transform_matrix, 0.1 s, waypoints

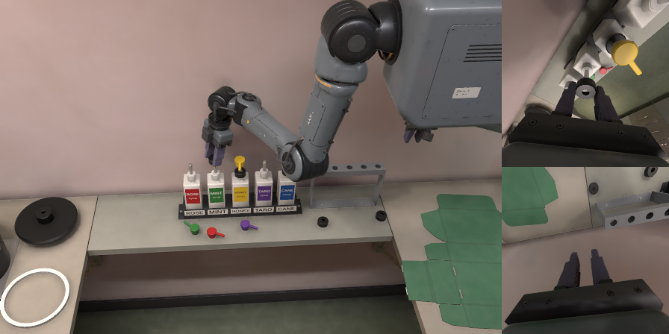R 304 -82 303, 26 1 -96, 0 100 1, 24. L 299 541 254, -10 18 -98, -87 -50 0, 36. Base. Camera -850 507 1336, 71 -5 -70, -7 -100 1
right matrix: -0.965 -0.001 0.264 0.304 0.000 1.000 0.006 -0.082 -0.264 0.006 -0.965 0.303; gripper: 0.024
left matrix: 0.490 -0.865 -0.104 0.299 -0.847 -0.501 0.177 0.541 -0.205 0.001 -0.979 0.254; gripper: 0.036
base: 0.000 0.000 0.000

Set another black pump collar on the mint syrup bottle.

right matrix: -0.965 -0.001 0.263 0.305 0.000 1.000 0.006 -0.083 -0.263 0.006 -0.965 0.303
left matrix: 0.484 -0.869 -0.100 0.299 -0.850 -0.494 0.182 0.541 -0.207 -0.002 -0.978 0.224; gripper: 0.027
base: 0.000 0.001 0.000
